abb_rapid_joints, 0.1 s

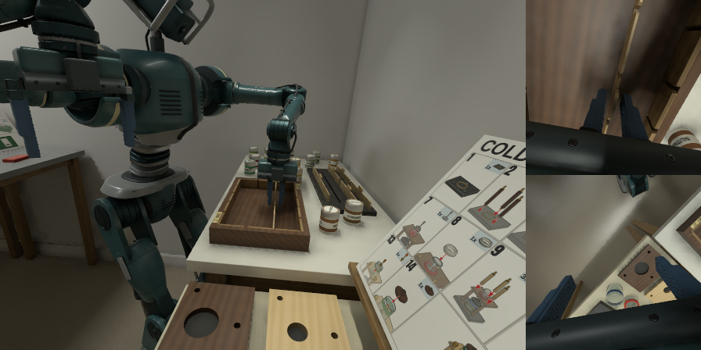R joints 107 93 -76 133 -68 113 -120, 258 -361 263, -1 0 -100, 26 97 0, 110. L joints 90 23 -106 104 86 -74 12, 407 51 45, 0 -1 -100, 93 37 0, 20. Torso joints 427. Base. Camera 649 -575 347, -39 86 -32, 90 43 5
T_ROB_R: MoveAbsJ [107.3,92.9,-76.0,133.2,-67.9,113.1,-120.3], vmax, fine, tool0;
T_ROB_R: g_MoveTo 110.0;
T_ROB_L: MoveAbsJ [89.8,23.4,-106.1,103.8,85.9,-73.9,12.5], vmax, fine, tool0;
T_ROB_L: g_MoveTo 20.5;
Set_torso [426.9];
Set_base [0.0,0.0,0.0];

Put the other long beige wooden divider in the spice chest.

T_ROB_L: MoveAbsJ [91.4,24.1,-104.8,104.7,87.6,-75.5,12.2], vmax, fine, tool0;
